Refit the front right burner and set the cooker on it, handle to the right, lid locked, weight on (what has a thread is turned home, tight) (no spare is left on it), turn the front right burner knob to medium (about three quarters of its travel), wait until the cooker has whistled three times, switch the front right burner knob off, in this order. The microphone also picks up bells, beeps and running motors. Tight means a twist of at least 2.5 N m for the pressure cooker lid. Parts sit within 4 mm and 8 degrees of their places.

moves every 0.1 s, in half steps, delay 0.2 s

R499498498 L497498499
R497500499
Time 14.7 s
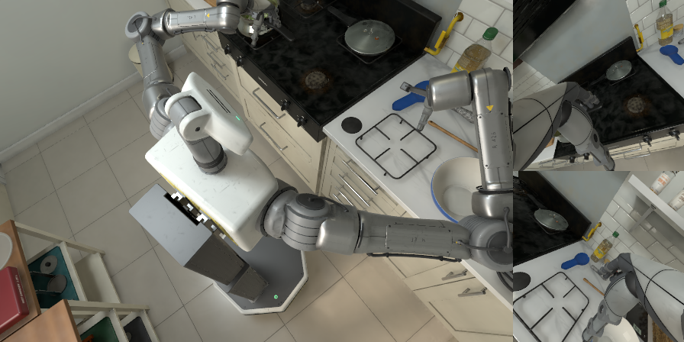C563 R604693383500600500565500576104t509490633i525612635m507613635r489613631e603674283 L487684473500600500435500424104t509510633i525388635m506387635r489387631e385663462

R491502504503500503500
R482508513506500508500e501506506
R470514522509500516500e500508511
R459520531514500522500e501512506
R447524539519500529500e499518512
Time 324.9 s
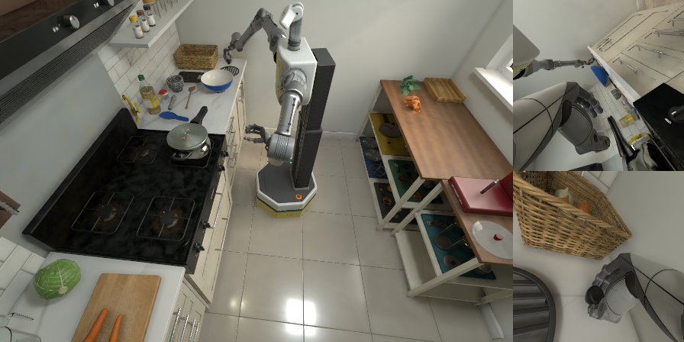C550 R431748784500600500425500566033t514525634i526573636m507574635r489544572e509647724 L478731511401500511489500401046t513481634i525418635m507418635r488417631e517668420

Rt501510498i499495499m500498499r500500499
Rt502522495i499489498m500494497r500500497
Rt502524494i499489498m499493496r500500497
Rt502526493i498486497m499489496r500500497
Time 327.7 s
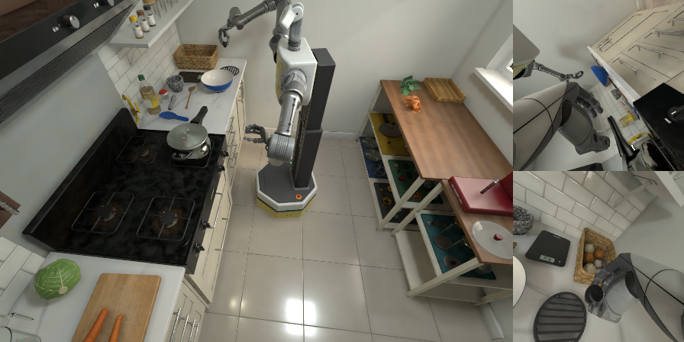C550 R431692737500600501413500549026t515528634i526573636m506569634r489547560e540618719 L478731511401500511489500401046t513481634i525418635m507418635r488417631e517668419

R486478390498484499500t505543481
R486482390497484501500t504543481e482512507
R486484390497484501500t504543481m501483492
R486484390500484500500t504543481
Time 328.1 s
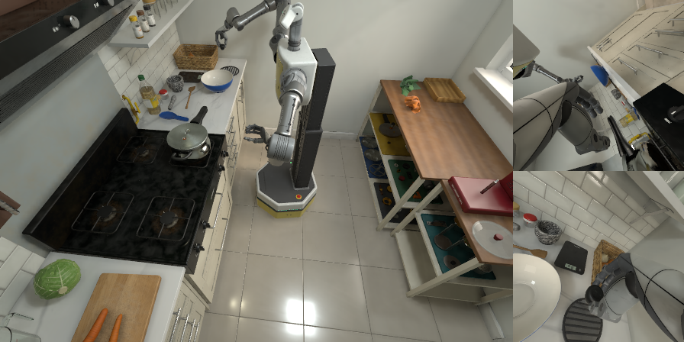C550 R428688713500600500408500539026t515528634i525573636m505569634r489547560e539619719 L478731511401500511489500401046t513481634i525418635m507418635r488417631e517668420

R486488390500484500500t504543481
R486490390498484499500t504543481m499483493
R485492392498484499500t504543481
R485494392498484499500t504543481
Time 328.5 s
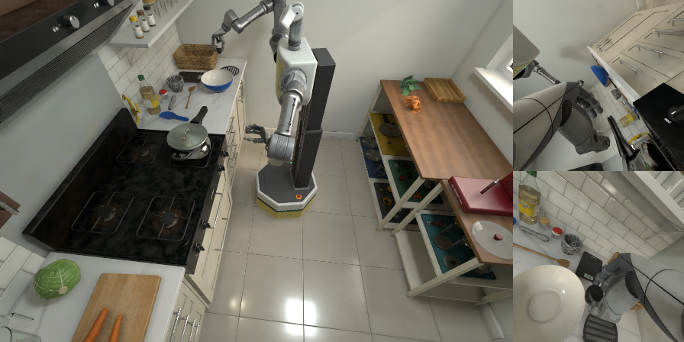C550 R425685689500600501404500528027t515528634i525573636m506569634r489547560e530622721 L478731511401500511489500401046t513481634i525418635m507418635r488417631e517668420

R486496390498484499500t504543481
R488496390500482500500t504543481
R487498392499482502500t503543481
R485498392497482501500t503542481
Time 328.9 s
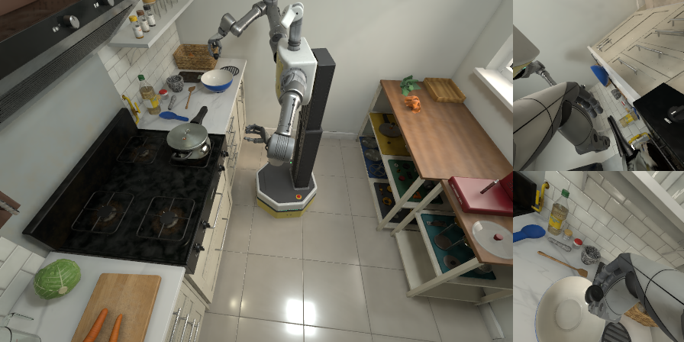C550 R422685665500600501401500516026t515528634i525573636m505569635r489547560e514626721 L478731511401500511489500401046t513481634i525418635m507418635r488417631e517668420

R485498392498482499500t503542481e403522478
R485498392500484500500t503542481e400518470
R485498392500484500500t503542481e398518463
R488498390500482500500t503542481
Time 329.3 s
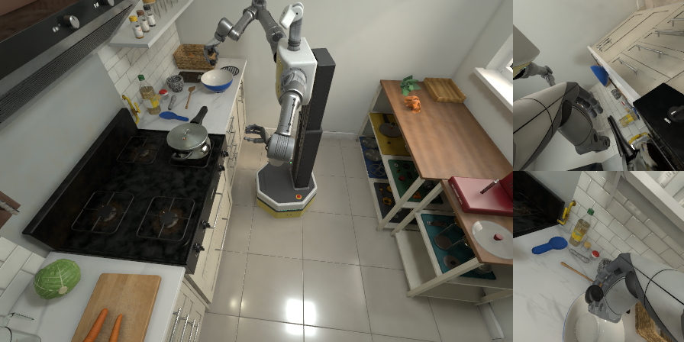C550 R418685642500600500400500503026t515528634i525573636m505569635r489547560e494631716 L478731511401500511489500401046t513481634i525418635m507418635r488417631e517668420

R487498392499482502500t503542481
R487500392497484501500t502542481
R487500392498484499500t502542481
R487498392500482500500t502542481e414510426
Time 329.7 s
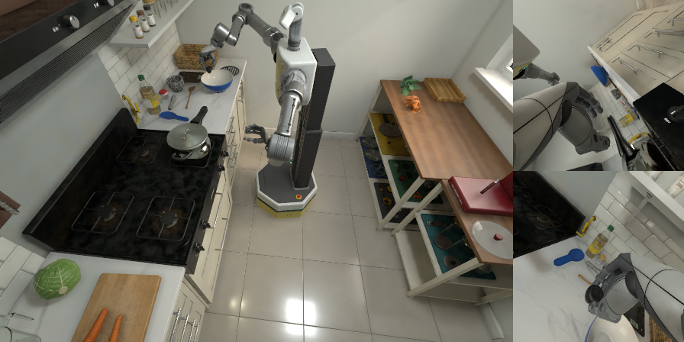C550 R415685618500600500400500490026t515528634i525573636m505569635r489547560e472636705 L478731511401500511489500401046t513481634i525418635m507418635r488417631e517668420

R487498392499482502500t502542481i497471489e422506423
R487496392499482502500t502542481e428506419
R487496394497484501500t502542481
R487500394497484501500t502542481i494472488m501484493
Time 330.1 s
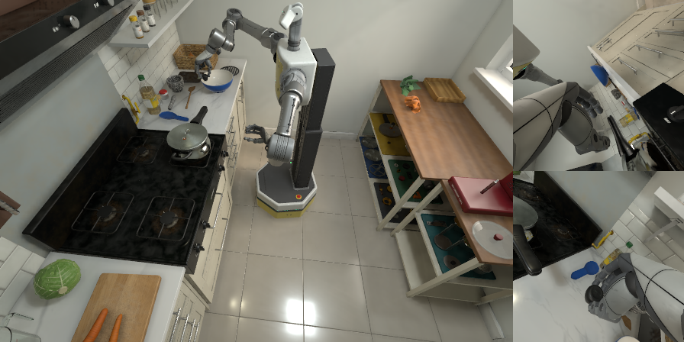C550 R411685591500600501403500476026t515528634i528572636m506569635r489547560e455637688 L478731511401500511489500401046t513481634i525418635m507418635r488417631e517668420

R486498396499482502500t502542481
R486498396500482500500t502542481
R487498394497484501500t502543481e459504408
R487500394497484501500t502543481e465504409
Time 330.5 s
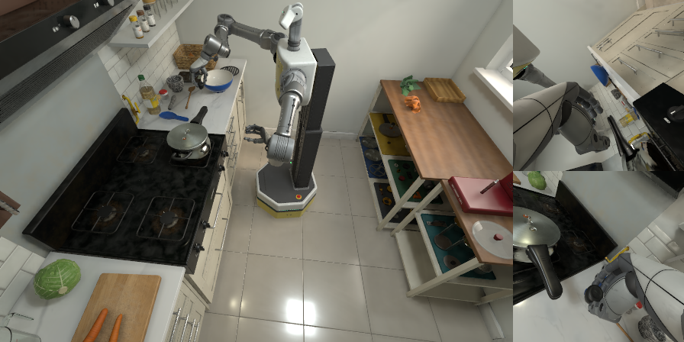C550 R408685570500600501406501465027t515528634i526572635m507569635r489547560e442639668 L478731510401500511489500401046t513481634i525418635m507418635r488417631e517668419

R486498396497482501500t502543481e471504409
R486498396497482501500t502543481
R486496396497484501500t502543481
R486498396499484502500t502543481
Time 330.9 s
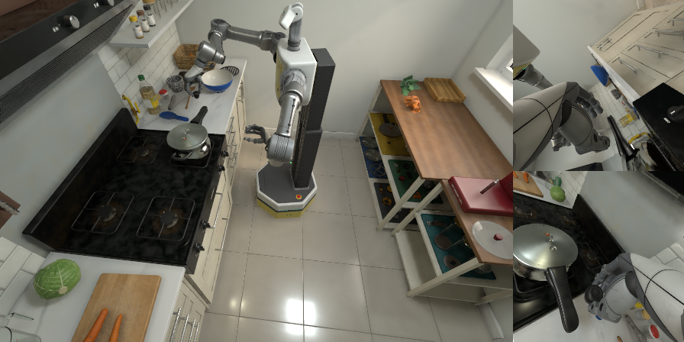C550 R405685546501600501412501453027t515528634i526572635m507569635r489547560e436639648 L478731510401500511489501401046t513481634i525418635m507418635r488417631e517668419

R486498396499484502500t502543481
R485498398497484501500t502543481e498500403
R484500400497484503500t502543481
R488502412497488503500t502543481
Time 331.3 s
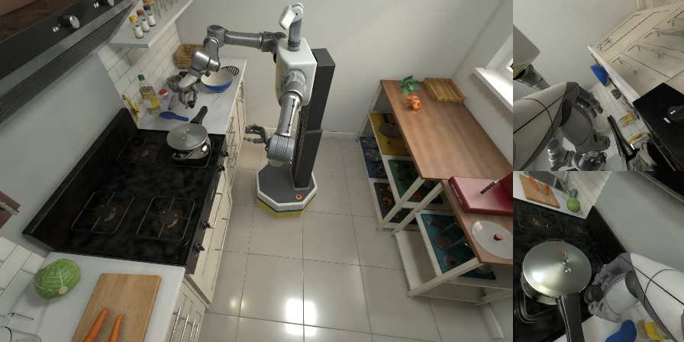C550 R401685520501600501419501441026t515528634i526572635m507569635r489547560e434640626 L478731510401500511489501401046t513481634i525418635m507418635r488417631e517668420

R491506424497492501500t502543481m499485494
R492508433t502543481
R491510440t501542481i496471488
R493512445t501542481m500484493
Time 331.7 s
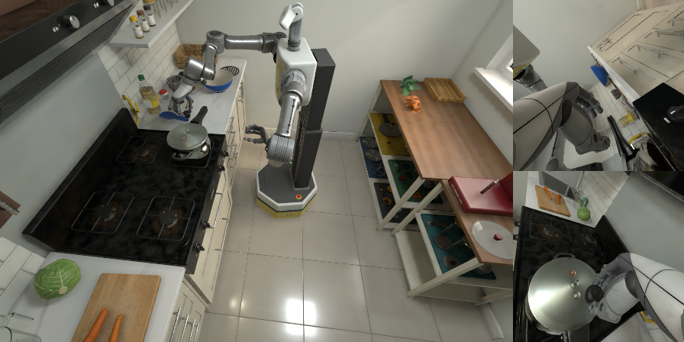C550 R399687504501600501422501437026t515528634i526573636m506569635r489547560e436641608 L478731510401500511489500401046t513481634i525418635m507418635r488417631e517668420

R494510452t501542481
R496504474t501542481
Rt502542481
R499496506t502542481i491471488m499485494
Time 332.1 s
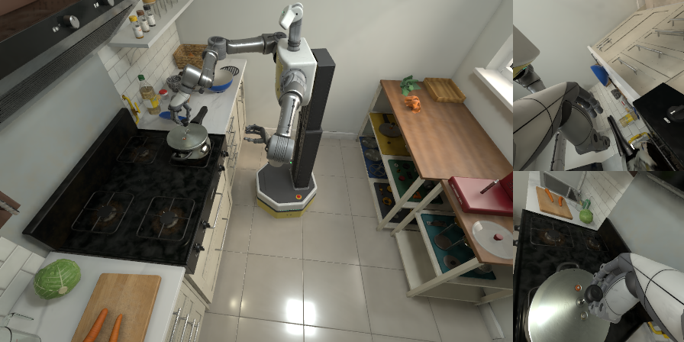C550 R398690493501600501422501437026t515528634i530571635m507569635r489547560e439644597 L478731510401500511489501401046t513481634i525418635m507418635r488417631e517668420

Rt502542481
Rt502542482i495471488
Rt502543481i503472489
Rt501543481
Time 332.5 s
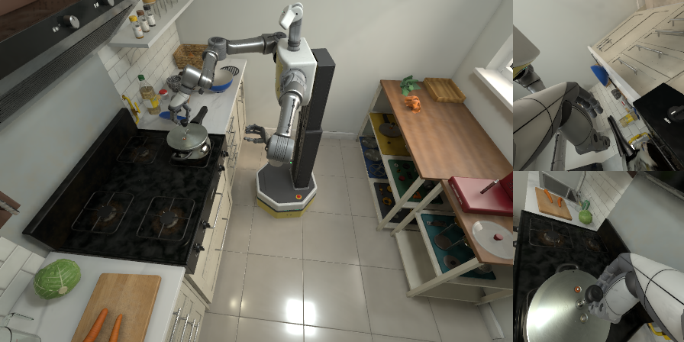C550 R398690494500600500422500437027t515528634i519573635m506568635r489547560e439644597 L478731511401500511489500401046t513481634i525418635m507418635r488417631e517668420

Rt501542481i498471488
Rt501542481i496470487m500489495
Rt501542481
R502498505t501542482m500490496
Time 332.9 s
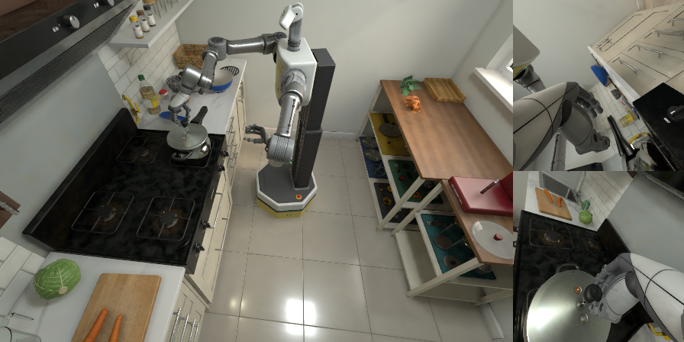C550 R398690493500600500422500437024t515529634i527573636m506566634r489547560e439644597 L478731510401500511489500401046t513481634i525418635m507418635r488417631e517668420

R501498507t500540482i485469486m500498499
R501496507t500538482i483468485m500502501
Rt501538483m500501501
Rt501537483
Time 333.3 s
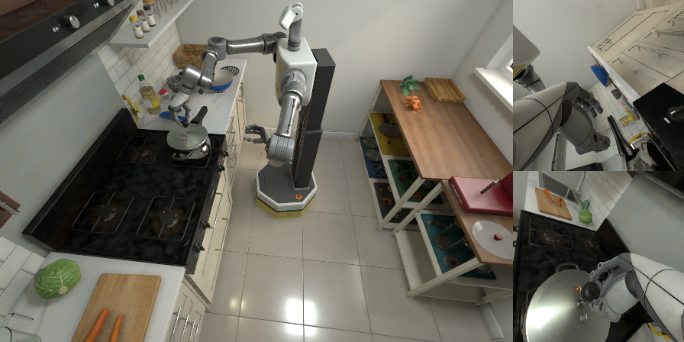C550 R398690494500600500422500437017t516533633i529575636m506559631r489547560e439644598 L478731510401500511489501401046t513481634i525418635m507418635r488417631e517668420

R503498503t501535484i495464485m501502502
Rt500534485i497469489m501504503
R501506507498500504500t501517493i501491498m499492496e499498502
R500518511499500506500t499509498i501493500m499493497e498506506
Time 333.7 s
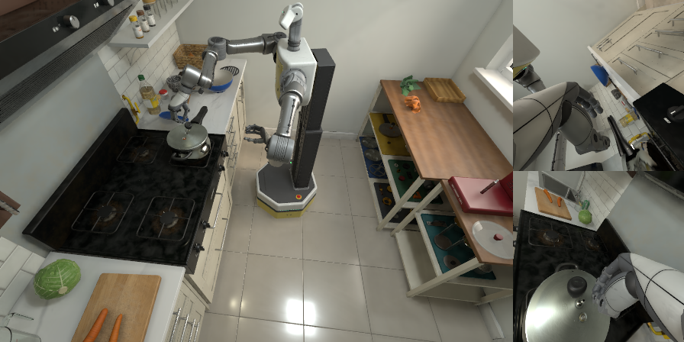C550 R397690494500600500422500437000t519549628i522559631m507560633r489547560e439644598 L478731510401500511489500401046t513481634i525418635m507418635r488417631e517668420

R498520510499500506500t497486507i502508503m500504503r500496511
R499512506t498489506i501504502m501504505
Rt499495505i501500502m501502504
Rt500502501i500497501m500497501
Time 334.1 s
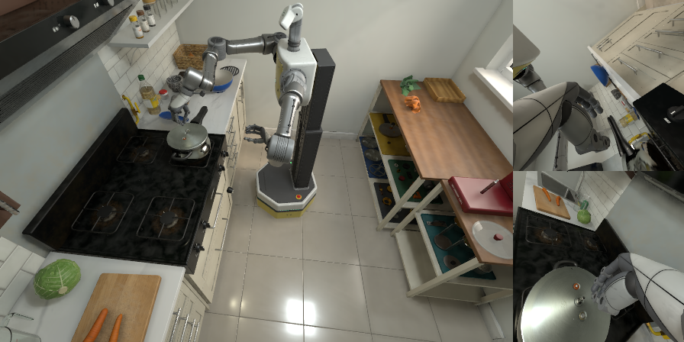C550 R397693495496600500422497437004t517542633i525564635m506560634r489543569e438645600 L478731511401500511489500401046t513481634i525418635m507418635r488417631e517668419

Rt501505500i500495500m500495500
Rt501504500i500494500
Ri500494500
Rt501507497i499496498m500496498
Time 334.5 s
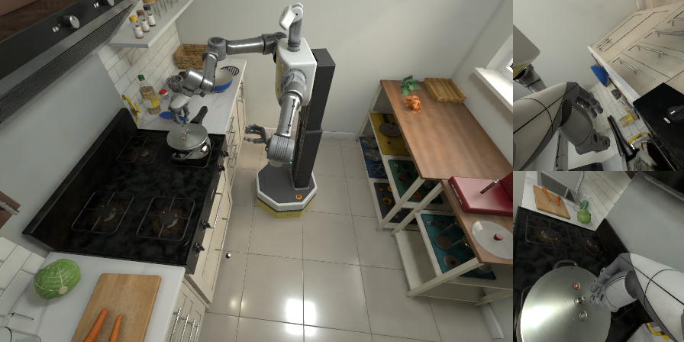C550 R397693495496600500422497437000t518545635i526558636m507555636r489543571e438645600 L478731510401500511489500401046t513481634i525418635m507418635r488417631e517668419

Rt501510497i499495498m499495498r500501497
Rt501513495i499494497m499494497r500500497
Rt501508498i499496499m500497499r500500497
Rt500503499i499498499m500499499r500500497
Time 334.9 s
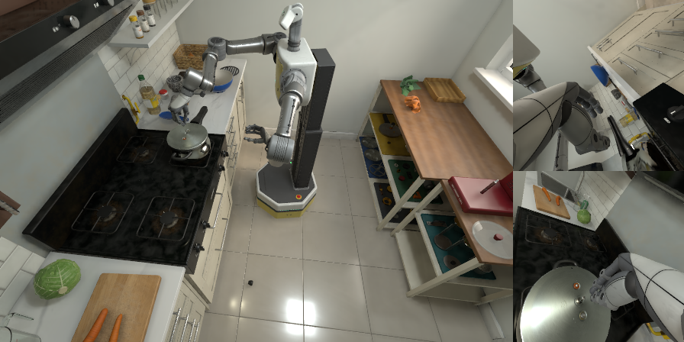C550 R397693495496600500422497437000t518547634i526557635m506554635r489544569e438645600 L478731510401500511489500401046t513481634i525418635m507418635r488417631e517668419

Rt500503499r500500497
Rt500503499m500499499r500501498
Rt500504498r500501500
hold
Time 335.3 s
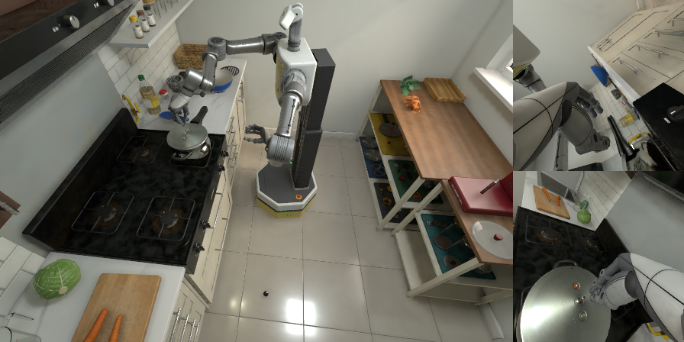C550 R397693495496600500422497437000t518546634i526557635m507554635r489544565e438645600 L478731510401500511489500401046t513481634i525418635m507418635r488417631e517668419

Rt500504499
hold
hold
hold
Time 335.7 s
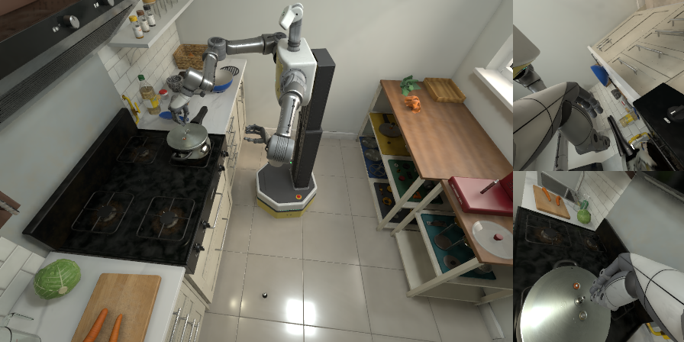C550 R397693495496600500422497437000t518546634i526557635m507554635r489545566e438645600 L478731510401500511489500401046t513481634i525418635m507418635r488417631e517668419

hold
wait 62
B500502501
B499507504
B498513509
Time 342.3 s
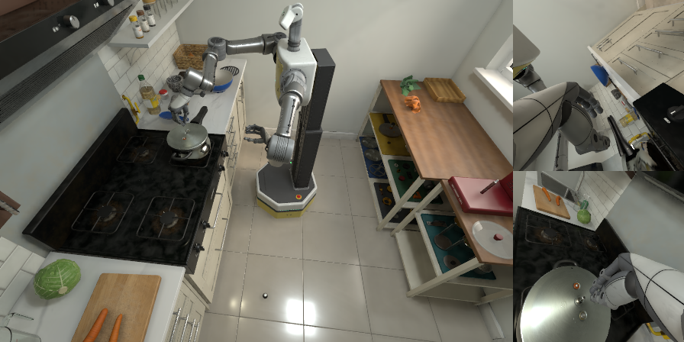C550 R397693495496600500422497437000t518547634i526557635m507555635r489545566e438645600 L478731510401500511489500401046t513481634i525418635m507418635r488417631e517668419

B497520513
B496527517
B495533520
B494538524
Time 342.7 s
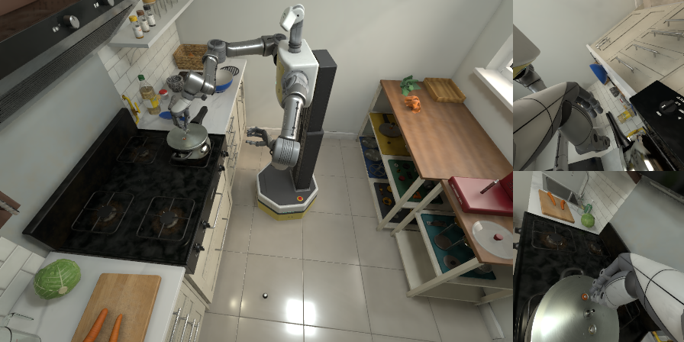C550 R401693482497600499424497435000t518547634i526557635m507555635r489545566e439645587 L482731499400500507493500400046t513481634i525418635m507418635r488417631e525668410

B493543528
B492548531
B491552533
B490555535
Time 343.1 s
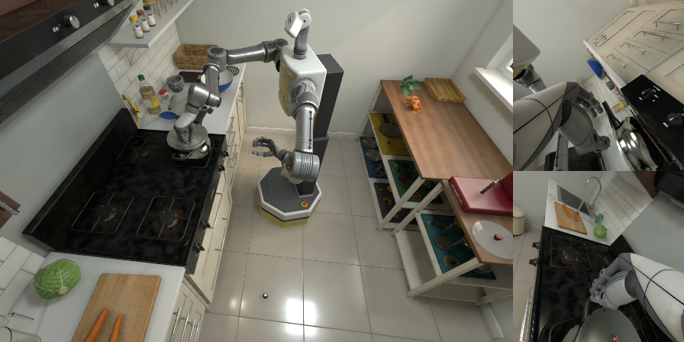C550 R414693451497600499430497429000t518547634i526557635m507555635r489545566e443645559 L493731475400500499501500400046t513481634i525418635m507418635r488417631e543668390

B490557537
B490558538
B489560538
B489561538
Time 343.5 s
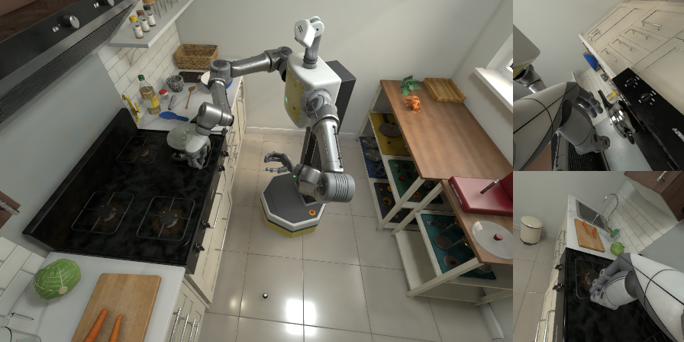C550 R438693406497600499440497420000t518547634i526557635m507555635r489545566e451645523 L513731441401500487513501401046t513481634i525418635m507418635r488417631e569668365

B489560538
B490558538
B490556536
B491553534
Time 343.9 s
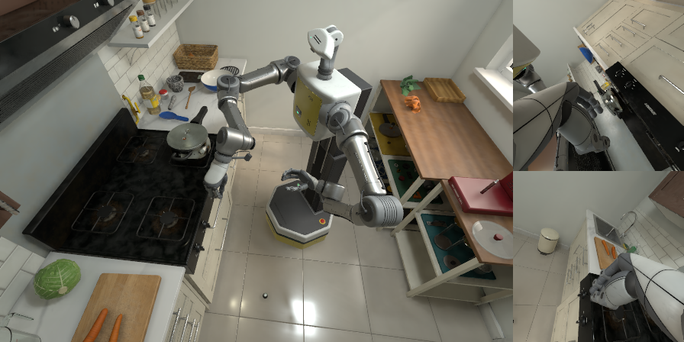C550 R462693373497600499448497415000t518547634i526557635m507555635r489545566e465645485 L533731414403500477523501403046t513481634i525418635m507418635r488417631e600668342

B492550532
B492546530
B493541526
B494536523
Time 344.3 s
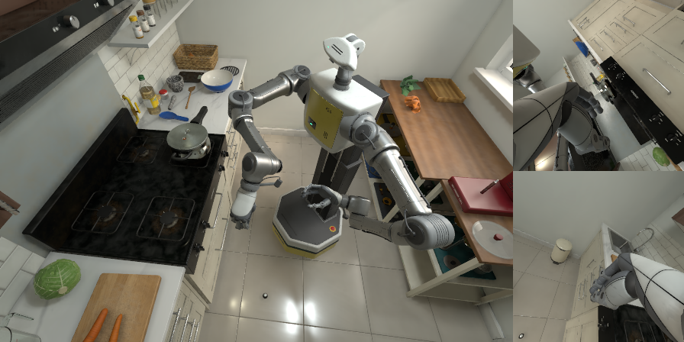C550 R490693340497600498457497410000t518547634i526557635m507555635r489545566e479645455 L556731389406500466534501406046t513481634i525418635m507418635r488417631e628669326

B495530519
B496524515
B498517511
B499511507
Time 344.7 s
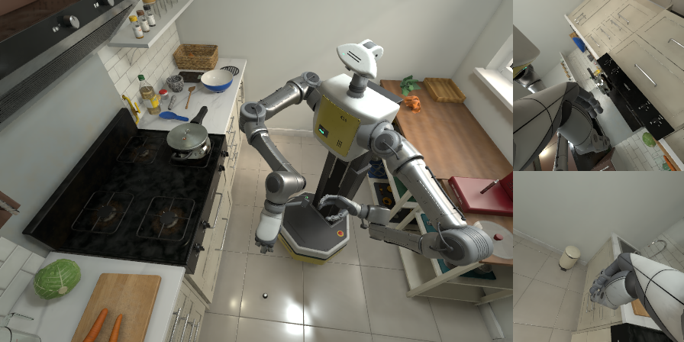C550 R505693326497600498462497408000t518547634i526557635m507555635r489545566e490645438 L569731378408500462538501408046t513481634i525418635m507418635r488417631e646669318

hold
hold
hold
hold
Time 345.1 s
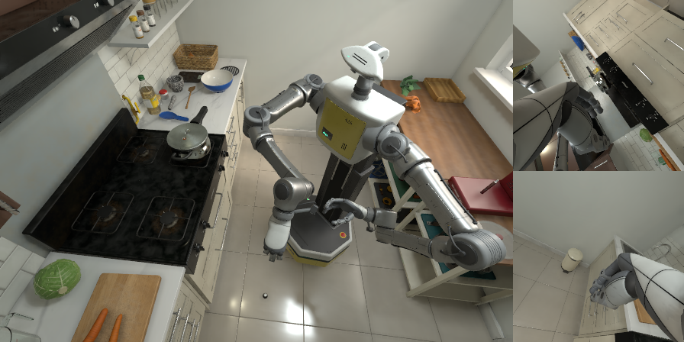C550 R508693322497600498463497407000t518547634i526557635m507555635r489545566e492645434 L571731376408500461539501408046t513481634i525418635m507418635r488417631e650669316

hold
hold
hold
hold
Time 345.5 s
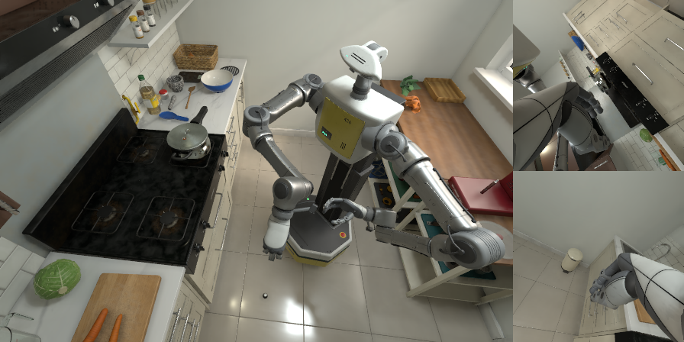C550 R508693322497600498463497407000t518547634i526557635m507555635r489545566e492645434 L571731376408500461539501408046t513481634i525418635m507418635r488417631e650668316

hold
hold
hold
hold
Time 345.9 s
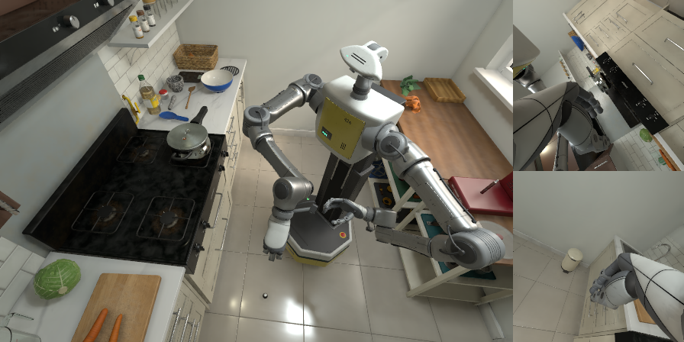C550 R508693323497600498463497407000t518547634i526557635m507555635r489545566e492645434 L571731376408500461539501408046t513481634i525418635m507418635r488417631e650668316

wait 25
Lt499503501i500495502m500498501r500502500
Lt498513501i500485502m500489502r500516493
Lt496522500i500480501m500479501r500532474
Lt496524498i500481499m500475500r500534454
Lt498517497i500484497m500481498r499520455
